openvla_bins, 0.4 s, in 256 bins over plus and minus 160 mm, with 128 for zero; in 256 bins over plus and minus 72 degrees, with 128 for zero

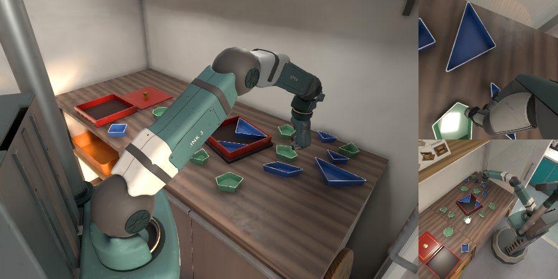R 299 16 969, -19 35 92, 22 93 -31, 0, tips 41 45 120, 21 49 122, 5 41 64. Base. Camera 640, 1 -83 -56

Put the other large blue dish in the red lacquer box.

185 160 97 128 159 148 0 128 128 128 128 128 128 128 128 128 128 128 128
